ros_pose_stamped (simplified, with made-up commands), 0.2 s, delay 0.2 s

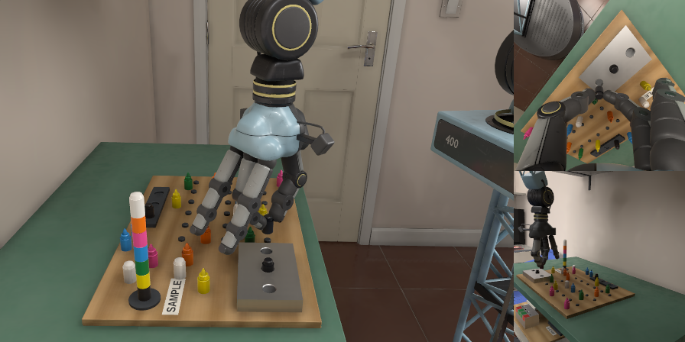R 527 15 103, 0 0 -100, 87 50 0, 12, tips 0 -19 176, 30 103 173, 0 17 178, -30 109 170. Camera 679 599 425, -20 -90 -39, -98 21 3
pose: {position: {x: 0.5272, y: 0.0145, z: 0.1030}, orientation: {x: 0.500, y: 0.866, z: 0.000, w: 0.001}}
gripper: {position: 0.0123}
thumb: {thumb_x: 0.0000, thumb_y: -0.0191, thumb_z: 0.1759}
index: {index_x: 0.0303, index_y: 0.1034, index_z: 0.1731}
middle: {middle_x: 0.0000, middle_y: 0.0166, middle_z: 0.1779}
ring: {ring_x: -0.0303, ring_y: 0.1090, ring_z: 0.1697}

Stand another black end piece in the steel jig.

pose: {position: {x: 0.5278, y: 0.0142, z: 0.0783}, orientation: {x: 0.500, y: 0.866, z: 0.004, w: -0.003}}
gripper: {position: 0.0000}
thumb: {thumb_x: 0.0000, thumb_y: -0.0125, thumb_z: 0.1728}
index: {index_x: 0.0303, index_y: 0.1087, index_z: 0.1690}
middle: {middle_x: 0.0000, middle_y: 0.0057, middle_z: 0.1739}
ring: {ring_x: -0.0303, ring_y: 0.1093, ring_z: 0.1695}
